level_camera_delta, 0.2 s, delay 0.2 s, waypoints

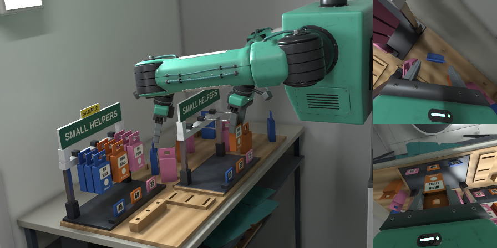R 128 529 1650, -21 97 11, -47 0 -88, 55. L -149 569 1732, -25 97 0, 0 0 100, 72. Base. Camera 724, -2 29 96, 100 8 0

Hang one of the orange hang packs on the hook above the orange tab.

R481501510500501499498 L493527500500500499500 B500500500
